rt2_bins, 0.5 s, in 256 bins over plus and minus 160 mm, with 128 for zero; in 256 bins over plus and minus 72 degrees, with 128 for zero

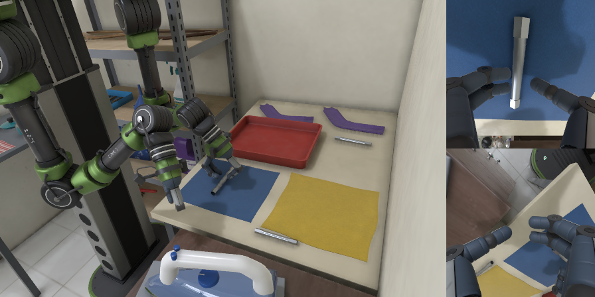R 394 -135 62, -1 0 -100, -76 64 1, 22, tips 0 -20 129, 12 19 130, -12 19 130. L 414 79 3, 4 0 -100, 100 -1 4, 24, tips 0 21 130, 12 -21 131, -12 -20 131. Base. Camera 828 -572 592, -45 72 -53, 88 47 -11

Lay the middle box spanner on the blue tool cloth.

0 128 128 128 128 128 128 210 128 128 128 128 128 128 128 128 128 183 188 159 128 127 136 195 128 130 128 128 127 128 128 127 128 128 128 128
